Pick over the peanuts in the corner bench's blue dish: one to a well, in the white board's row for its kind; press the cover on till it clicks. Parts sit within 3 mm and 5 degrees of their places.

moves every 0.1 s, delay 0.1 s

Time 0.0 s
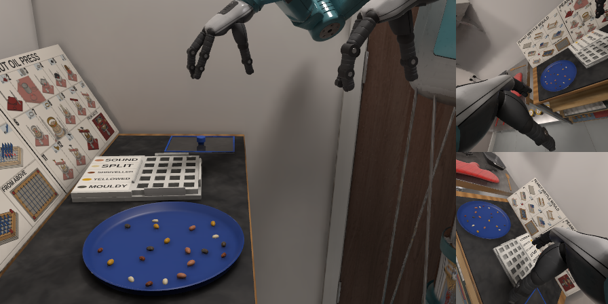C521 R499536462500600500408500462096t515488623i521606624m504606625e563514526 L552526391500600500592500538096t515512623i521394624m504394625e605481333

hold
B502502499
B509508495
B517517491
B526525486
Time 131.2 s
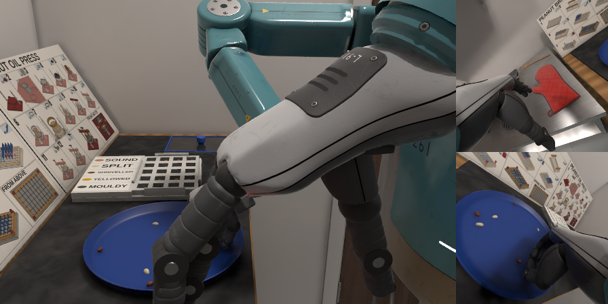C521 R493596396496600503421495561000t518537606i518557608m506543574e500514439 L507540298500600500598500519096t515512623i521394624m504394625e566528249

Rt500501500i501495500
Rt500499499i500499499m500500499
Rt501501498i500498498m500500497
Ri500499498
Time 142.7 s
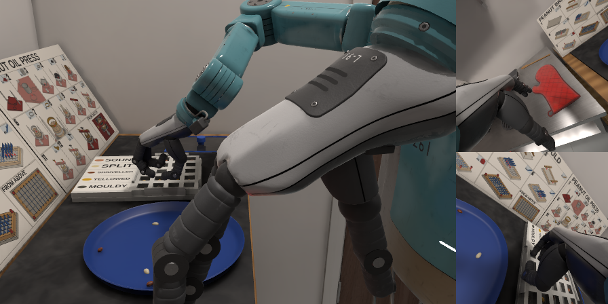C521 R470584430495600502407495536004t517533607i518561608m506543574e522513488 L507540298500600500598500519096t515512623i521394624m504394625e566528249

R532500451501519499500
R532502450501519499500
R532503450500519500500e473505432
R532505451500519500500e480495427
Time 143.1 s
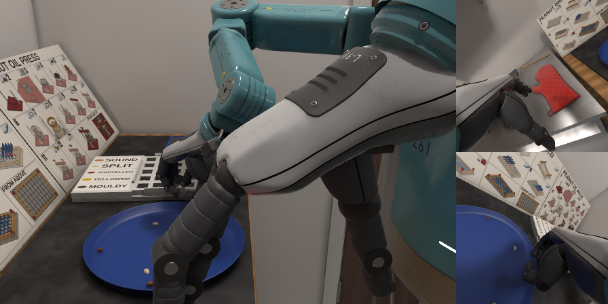C521 R483584409496600503420495560004t517533607i518561608m506543574e506514465 L507540298500600500598500519096t515512623i521394624m504394625e565528249

R531507453500518500500e488490427
R523515464500514499500e495496442
R514521477500509499500e499507462
R507516490
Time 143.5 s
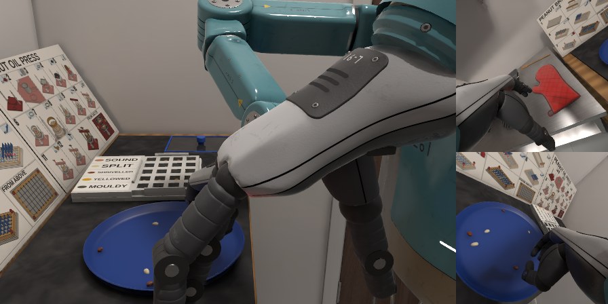C521 R494589391497600504436495577004t517533607i518561608m506543574e499513436 L507540297500600500598500519096t515512623i521394624m504394625e566528249

R503506497499501500500
hold
R500500500500500500500
hold
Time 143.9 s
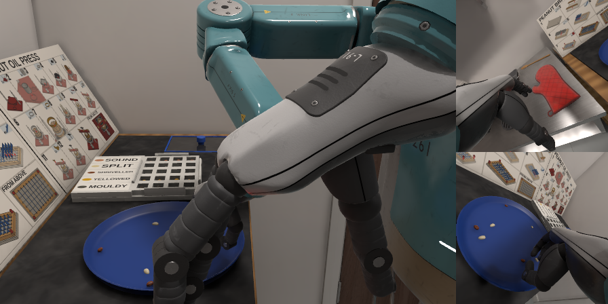C521 R495591390497600504438495578004t517533607i518561608m506543574e499515431 L507540298500600500598500519096t515512623i521394624m504394625e566528249

R499501500
R497508499
R494514497
R495513497
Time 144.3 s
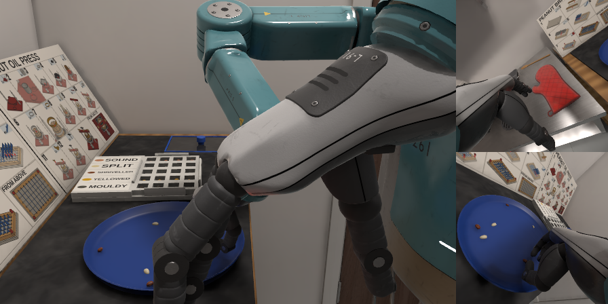C521 R495594389497600504438495578004t517533607i518561608m506543574e499516431 L507540298500600500598500519096t515512623i521394624m504394625e566528249

R498507499
hold
R501501500
Rt500502500i500498500
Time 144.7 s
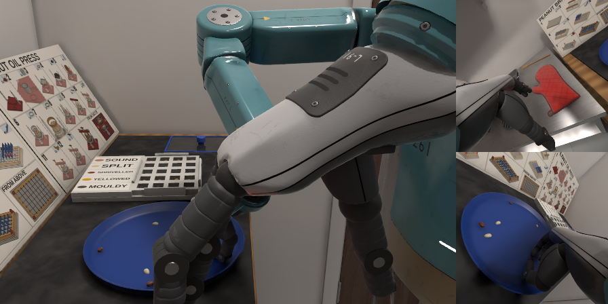C521 R494596389497600504438495578004t517533606i518561608m506543574e499518430 L507540298500600500598500519096t515512623i521394624m504394625e566528249

R500501500t500504500i500495500
hold
Ri500495500
Ri500495500
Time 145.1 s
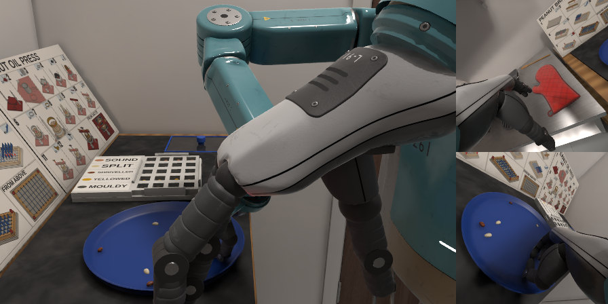C521 R494596389497600504438495578000t517537606i518557608m506543574e499518430 L507540298500600500598500519096t515512623i521394624m504394625e566528249

Rt500501500
Rt500502500i500498500
Rt500499499i500499499
Rt501501498i501497498m500500497
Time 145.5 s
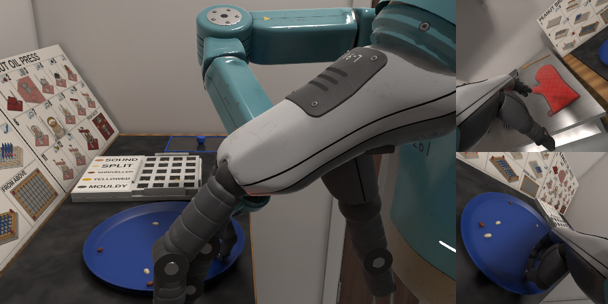C521 R494596389497600504438495578000t517538606i519554608m506543574e499518430 L507540298500600500598500519096t515512623i521394624m504394625e566528249

hold
Rt501503499i501496499m500500497
R500498500i500497499m500500497
R500496500m500500497
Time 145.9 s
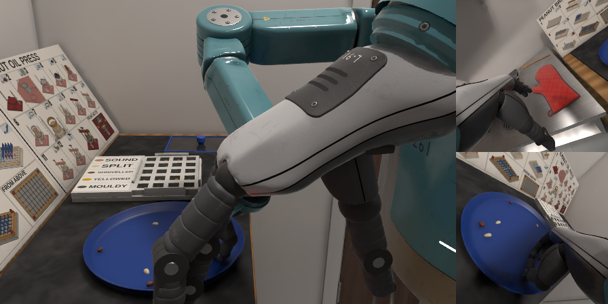C521 R494596389497600504438495578000t518537605i519553608m506543571e499518430 L507540298500600500598500519096t515512623i521394624m504394625e566528249

R501494501t500503499m500500497
R503492502m500500497
R503490502
R503490502m500501497
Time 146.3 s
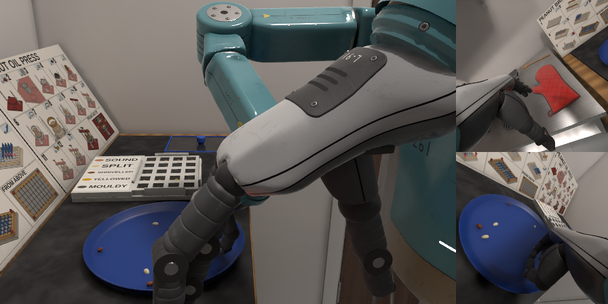C521 R494593389497600504438495578000t518537606i519553608m506543567e499517431 L507540298500600500598500519096t515512623i521394624m504394625e566528249

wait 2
R500500500
hold
R500499500
R498496502
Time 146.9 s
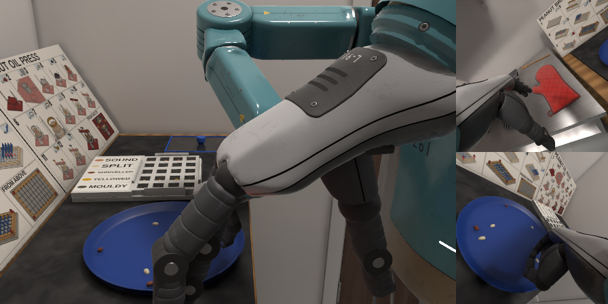C521 R495591390497600504438495578000t518537606i519553608m506544565e499516432 L507540298500600500598500519096t515512623i521394624m504394625e566528249

R495494505
R489494509
R484495512
R479497517
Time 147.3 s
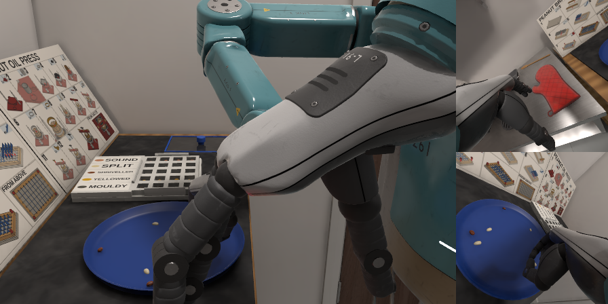C521 R493589392497600504438495578000t518537606i519553608m506544565e499514434 L507540298500600500598500519096t515512623i521394624m504394625e566528249

R474499521e502492521
R469500525e503492524
R465500527e503495526
R465500529e504495527
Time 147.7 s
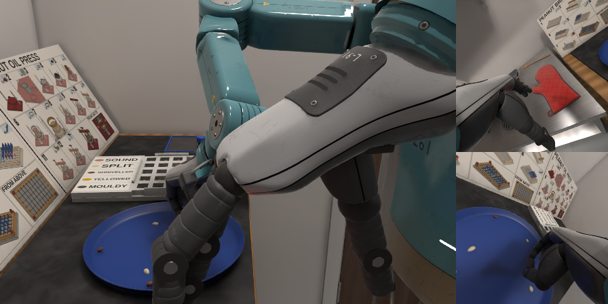C521 R482589400497600504438495578000t518537606i519553608m506544565e500511443 L507540298500600500598500519096t515512623i521394624m504394625e566528249

R464499529
R464499529
R465500529
R464500528
